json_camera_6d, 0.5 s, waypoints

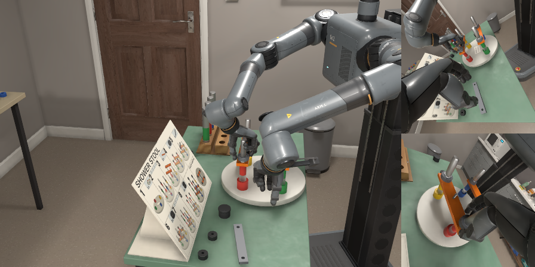R 147 71 1472, 4 89 45, 87 -25 42, 44, tips 17 17 124, 26 77 125, 6 77 125, -13 40 67. L 193 165 1157, 2 89 46, 15 45 -88, 49, tips 17 -14 123, 27 -79 125, 6 -79 125, -13 -40 67. Base. Camera 916, -3 -89 -46
{"right": {"position": [0.147, 0.071, 1.472], "rotation": [-0.490, -0.379, 0.785, 0.871, -0.253, 0.422], "gripper": 0.044, "thumb": [0.017, 0.017, 0.124], "index": [0.026, 0.077, 0.125], "middle": [0.006, 0.077, 0.125], "ring": [-0.013, 0.040, 0.067]}, "left": {"position": [0.193, 0.165, 1.157], "rotation": [0.989, -0.086, 0.120, 0.146, 0.449, -0.882], "gripper": 0.049, "thumb": [0.017, -0.014, 0.123], "index": [0.027, -0.079, 0.125], "middle": [0.006, -0.079, 0.125], "ring": [-0.013, -0.040, 0.067]}, "base": [0.000, 0.000, 0.000]}

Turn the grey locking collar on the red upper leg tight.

{"right": {"position": [0.149, 0.074, 1.471], "rotation": [-0.305, -0.426, 0.852, 0.952, -0.170, 0.255], "gripper": 0.014, "thumb": [0.022, 0.062, 0.107], "index": [0.025, 0.053, 0.119], "middle": [0.006, 0.053, 0.117], "ring": [-0.013, 0.040, 0.064]}, "left": {"position": [0.194, 0.165, 1.156], "rotation": [0.991, -0.087, 0.107, 0.134, 0.451, -0.882], "gripper": 0.049, "thumb": [0.018, -0.013, 0.124], "index": [0.027, -0.080, 0.125], "middle": [0.006, -0.079, 0.125], "ring": [-0.013, -0.040, 0.067]}, "base": [0.000, 0.000, 0.000]}
